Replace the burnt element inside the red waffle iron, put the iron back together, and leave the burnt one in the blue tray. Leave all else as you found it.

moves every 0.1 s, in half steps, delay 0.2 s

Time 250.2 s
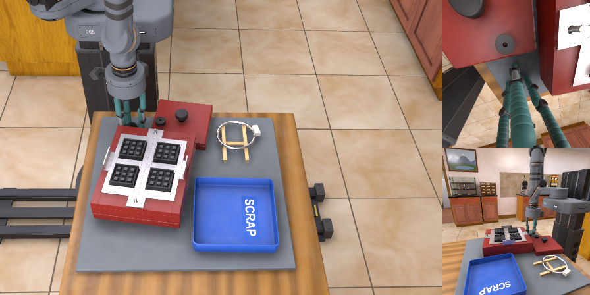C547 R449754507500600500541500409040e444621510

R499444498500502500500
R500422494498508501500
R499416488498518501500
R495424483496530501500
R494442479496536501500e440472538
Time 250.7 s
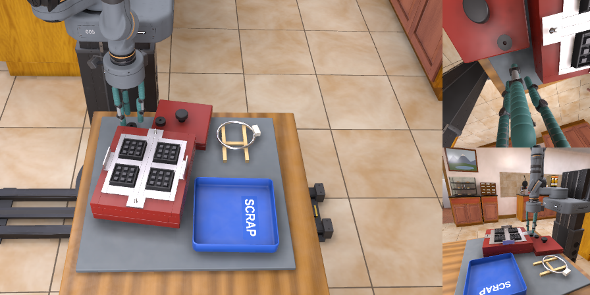C547 R449740506501600499537499407040e433607516

R497458474496538499484e447492532
R495472476494538500500e464498525
R495482476494538500500e479498514
R497486476493538498500e486498508
R497488476495536497500e488498503
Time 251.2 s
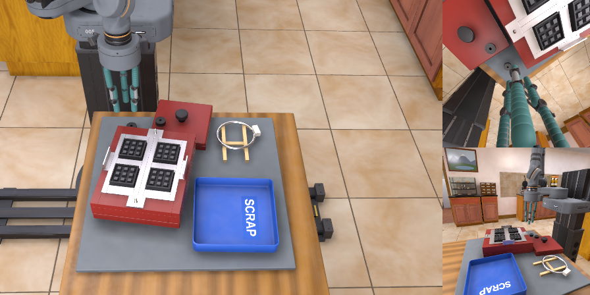C547 R447727500500600494505494400029e422604524

R495490476495536497500e490502503
R495492476493538498500
R495492476493538496500
R497490476493536496500
R495490476493536496500
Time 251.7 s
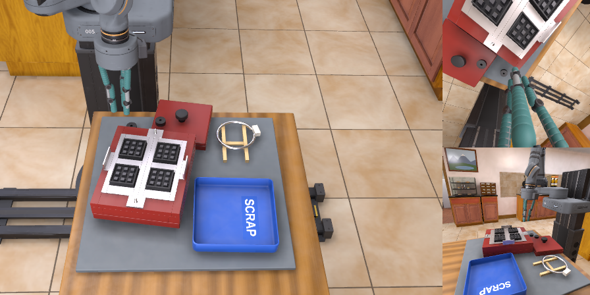C547 R446724494499599489469489405024e419604525

R495490476494536495500
R495490476494536493500
R497492476492536494500
R497492476492536494500
R495490476494536493500
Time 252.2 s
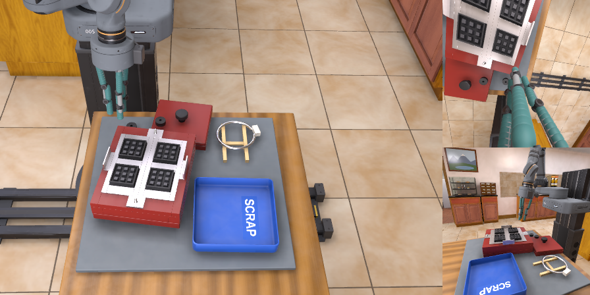C547 R445721487499599483438486423024e417604525

R495490476494536493500
R493492477494538493500
R496490478493536492500
R498490478493536492500
R497490476491536492500
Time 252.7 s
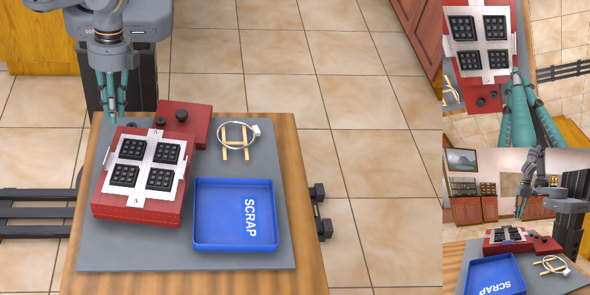C547 R444719481498598478414487450024e416605526

R495492476493536492500
R495492476493534492500
R495494474493534492500
R494502473493536490500
R494512471493536490500
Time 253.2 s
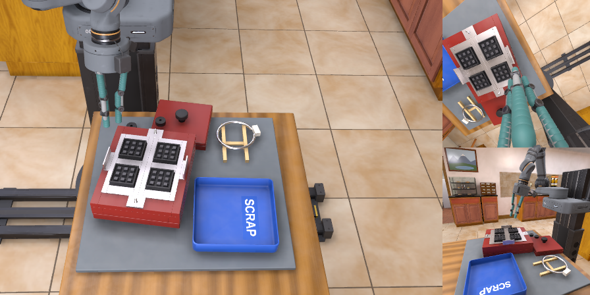C547 R442716474497596473402492482024e415606526

R497530468493530492500
R497546468494522493500
R497546474496512495500
R497536484
R498524492
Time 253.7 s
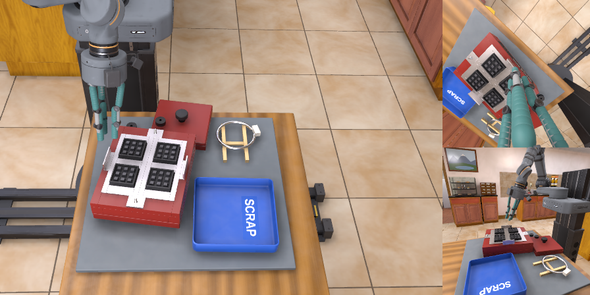C547 R441724466496595468400500510024e417613520

R499514496
hold
hold
R500500500
hold
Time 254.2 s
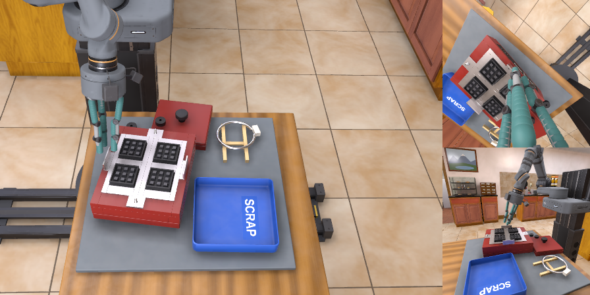C547 R441728464497595468401500510024e418615518

R500502500
R497508497
R496516495
R496522493
R498522492
R500518494
R501510496500502500476
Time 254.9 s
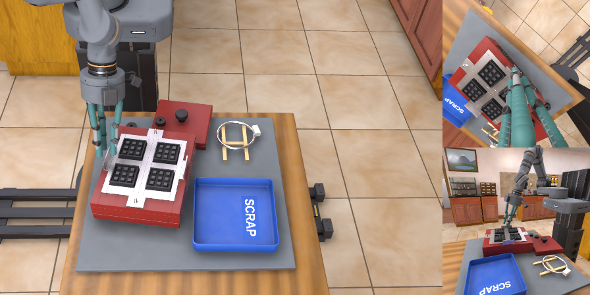C547 R440732463497595468401500510024e419618516

R499506498
R499504498
hold
hold
R500488500
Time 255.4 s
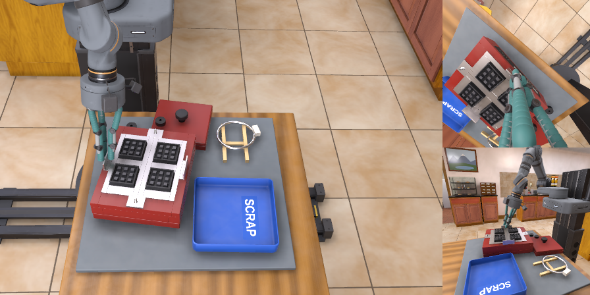C547 R440734462497595468401500511010e420619515

R500472500
R501444498
R502426487
R508436456499502498500
R515462421502504499500
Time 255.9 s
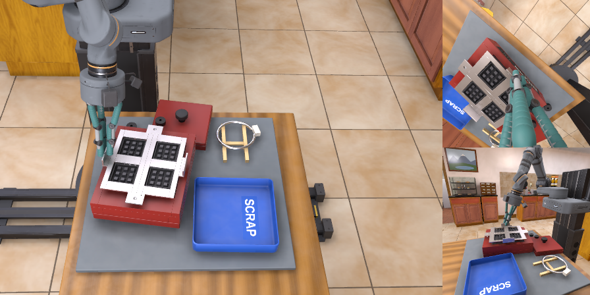C547 R440726461496595468401500511009e417613517

R521488398502506499500
R523504391500506500500
R519506394498506501500
R520506396498506499500
R519508394499504498500
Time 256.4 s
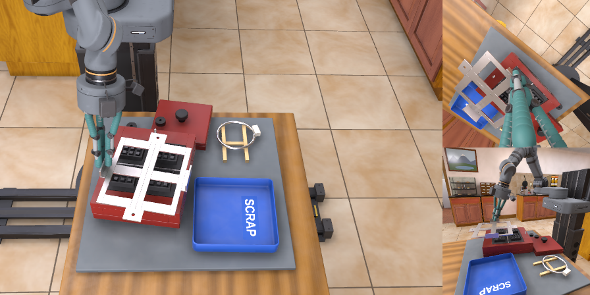C547 R445720439495596472401499515009e423618499

R519508393500504500500
R521508392498506501500
R519512394498506499500
R519526399498506499500
R515546408498504501500
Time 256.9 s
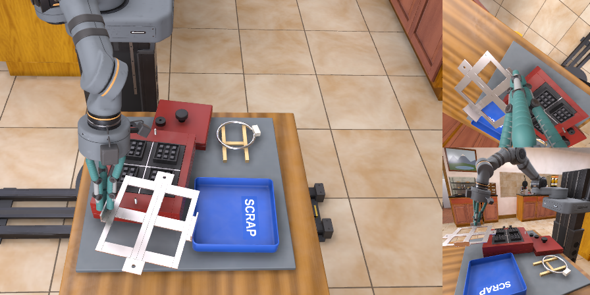C547 R450722410493597475402498520009e433633477

R513572430498504501500
R509588452
R503588474
R497578490
R497558497
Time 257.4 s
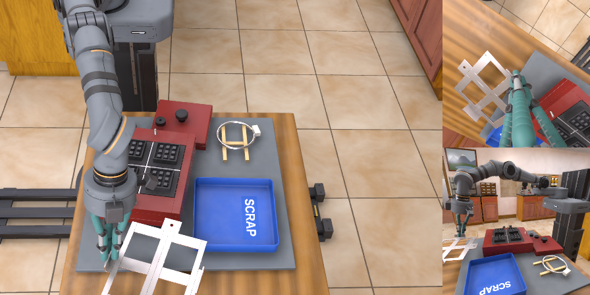C547 R454740392492597477403498524009e442657464

R499538498
R500522500
R500512500
R498506501
hold
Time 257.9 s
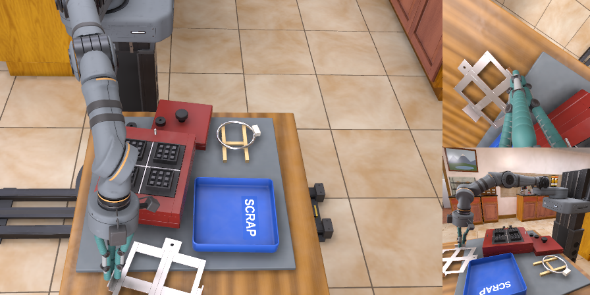C547 R454752391493597475403499524009e442663463

hold
R500502500498500501515
hold
hold
R500500500
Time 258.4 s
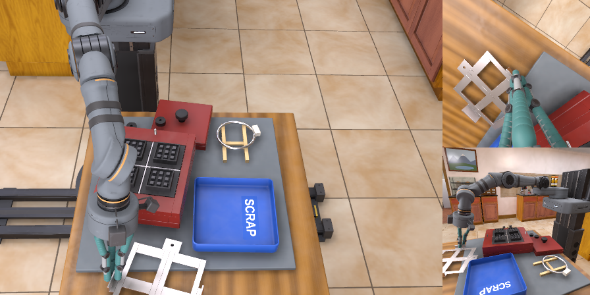C547 R454752391493596475403499524015e442663463

hold
hold
R500498500
R501488502
R502474508e497482503
R504448513e493464510
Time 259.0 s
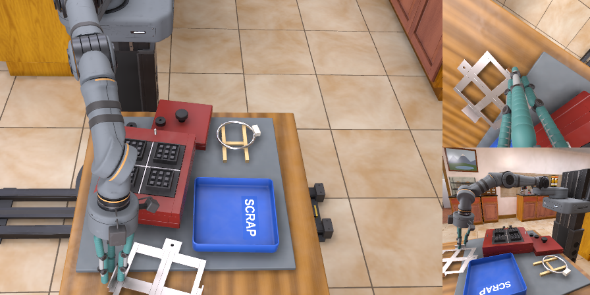C547 R454752391493596475403499524024e441662463

R504428522502498501500
R506414534503488503500
R506416544506480505500
R503434547508472506500
R500456544510468505540
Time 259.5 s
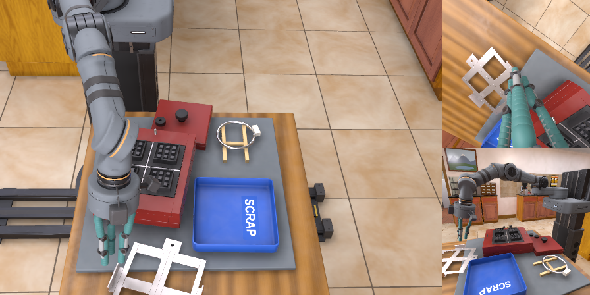C547 R455735397493597475402497518024e439646469

R500474542510466507540
R500484542510464507540
R499490540510464505540
R498492536509464504540
R496496537507466504535
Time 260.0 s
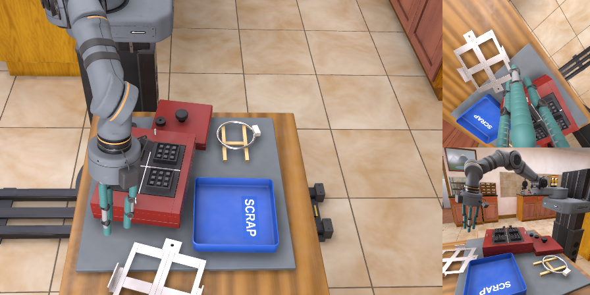C547 R455725409494598480401491486045e436635475

R498496536508466506500
R498496536508466506500
R498496536509464504500
R498498536509466504500
R495496535507466502500
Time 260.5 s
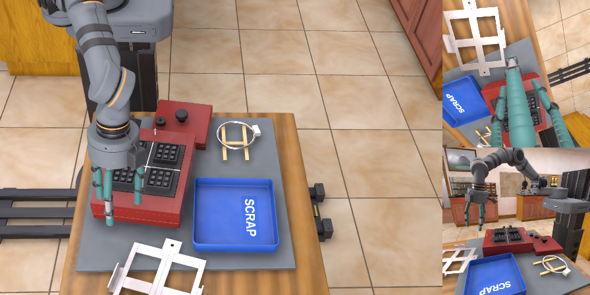C547 R455724419496599485412489454084e434630480

R498496536507464502500
R498496536507466502500
R498496538507466502500
R498496536507466502500
R498496536509464502500
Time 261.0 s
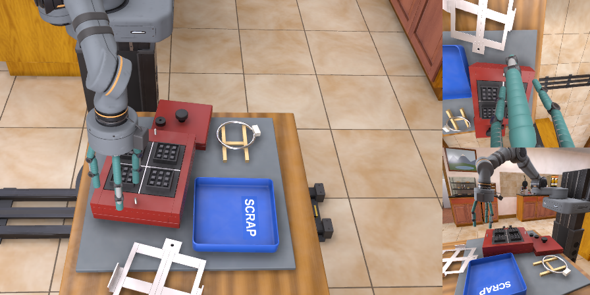C547 R454723429498599490433491427084e431625485

R498496536509464502500
R498496536506466500500
R498496536506466500500e490494515
R496500537506464500500
R495504535506466500500
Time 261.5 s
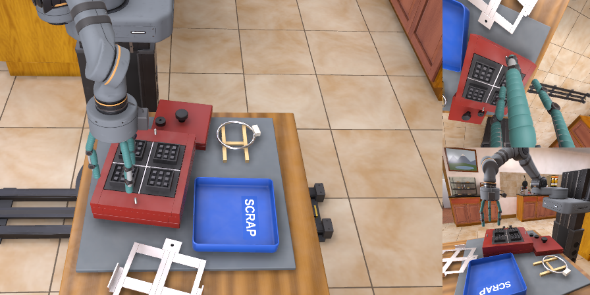C547 R454721439499600495461495408084e429621489

R498522530506470500500
R499538525506476498500
R500540515504486499500
R499532504
R500522500
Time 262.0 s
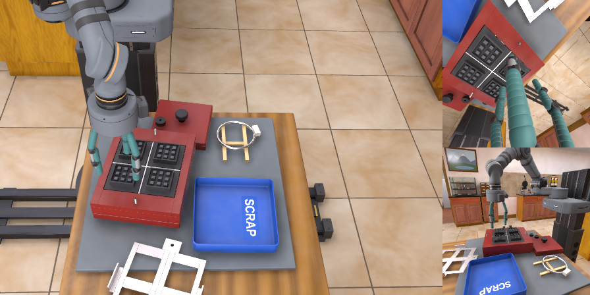C547 R453727447501600500488500401084e428623490

R500514500500500500500
hold
hold
hold
R502506501
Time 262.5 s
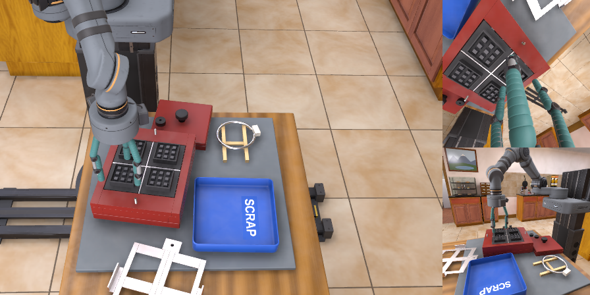C547 R453731447500600500489500401084e429624489

R505514503
R505518503500498500500
R502516501
R500512500
R498508501500500500475
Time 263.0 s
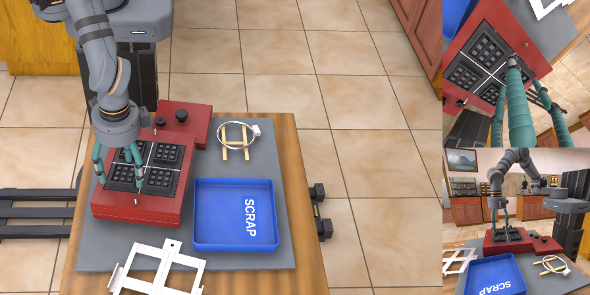C547 R454735447500600500490500400084e430626488

R499506498
hold
hold
R500500500
hold
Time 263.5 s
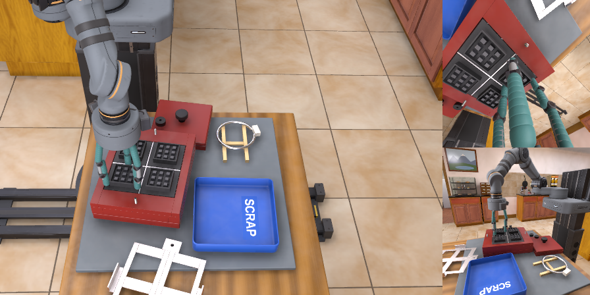C547 R454736447500600500490500401070e430627487

hold
R500488500
R500472500
R498446492
R494428481
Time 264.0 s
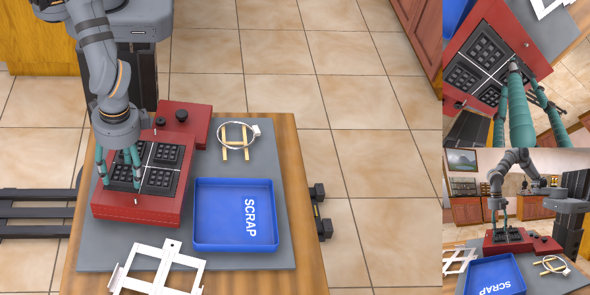C547 R454733447500600500490500400069e430625488

R488432451
R482456424
R479490404500502500500
R477518400
R477538405
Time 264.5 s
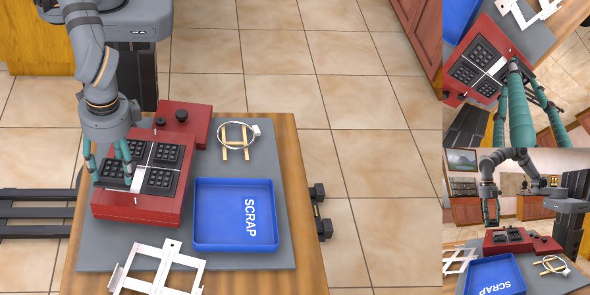C547 R450720432501600501490501401069e428625482

R479552412
R481570428
R486584446
R492586467
R497576484
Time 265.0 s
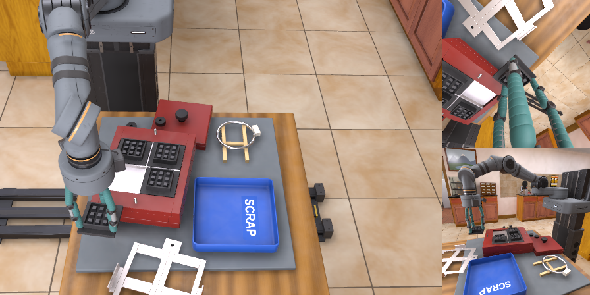C547 R445736411501600501489501401069e431647465

R501556496
R500538500
R500522500
R500512500
hold
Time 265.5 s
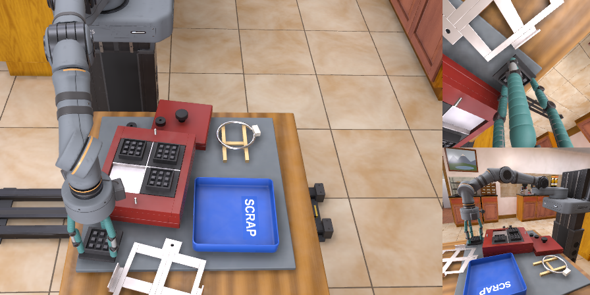C547 R444750409501600500489500401069e431657463

R501502502
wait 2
R501502502500500500514
hold
R500502500
hold
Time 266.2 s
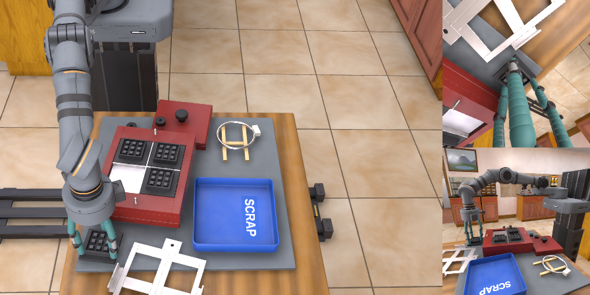C547 R444751409501600500490500401072e431657463

hold
hold
R500494500
R500482500e496498501
R500460500
R501436502
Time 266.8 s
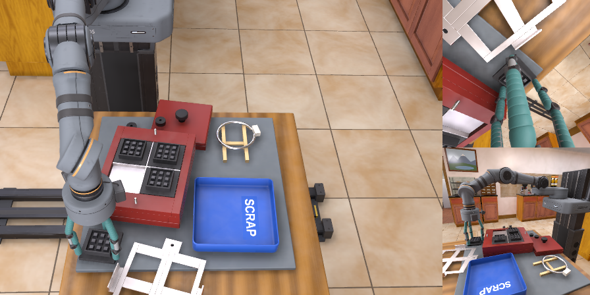C547 R444750409501600500489500401083e431657463

R510422512
R527418530
R544432550
R555456567
R564476577
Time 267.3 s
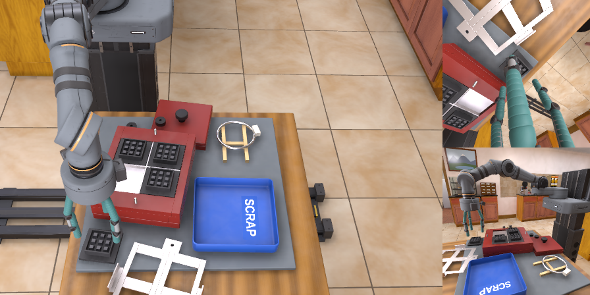C547 R448732413501600499490499401083e432641469

R566484579
R568486578
R569486580
R561494574
R548508559
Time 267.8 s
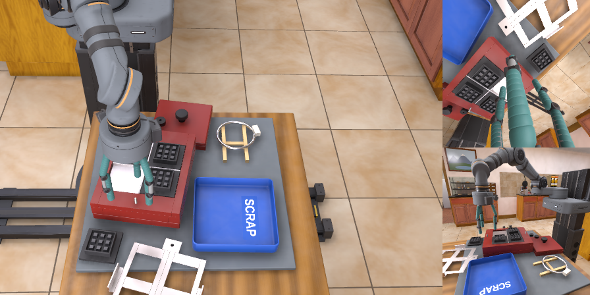C547 R466726434500600499489499401083e439628483

R532520539
R515528516
R503526503e499518498
R500518500
R499508498
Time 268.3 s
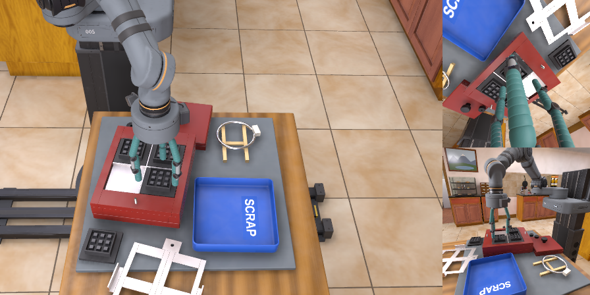C547 R475730445500600500489500401083e444629487

R500504500
hold
hold
R500506500
R500514500
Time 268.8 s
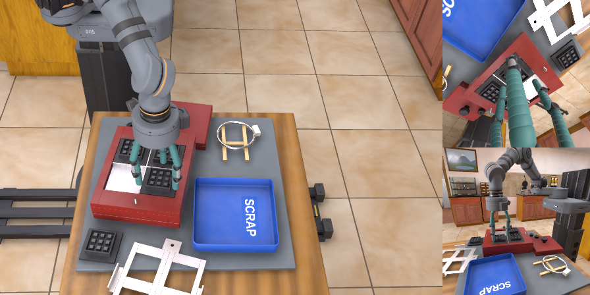C547 R475731445500600500489500401083e444630486

R502518499
R500516500
R500512500
R500508500500498500476
R500506500
